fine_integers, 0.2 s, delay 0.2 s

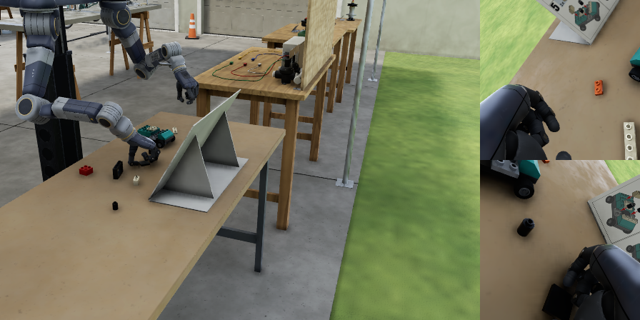R 495 -221 -2, 0 0 -100, 58 81 0, 25, tips 16 19 107, 16 75 108, 6 44 75, -10 40 66, -22 39 59. L 442 171 113, 0 0 -100, -92 39 0, 13, tips 17 -27 107, 17 -67 108, 6 -43 74, -10 -40 66, -21 -39 59. Base. Camera 1378 -1465 684, -35 85 -40, 92 40 4
49467,-22131,-234,9581,29893,-6,2500,1582,1906,10679,1642,7455,10786,619,4356,7453,-996,4027,6641,-2170,3929,5939,44249,17131,11315,-17332,26162,-45,1311,1702,-2686,10666,1741,-6662,10771,617,-4331,7446,-994,-3976,6615,-2085,-3903,5941,0,0,0

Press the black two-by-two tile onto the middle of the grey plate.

49536,-22136,-891,9568,29895,-10,2417,1682,2114,10614,1656,7230,10776,617,4356,7462,-1001,4028,6655,-2149,3930,5942,44266,17124,11301,-17334,26166,-46,1269,1706,-2675,10669,1669,-6658,10786,612,-4364,7387,-1008,-3984,6547,-2116,-3904,5980,-1,3,3
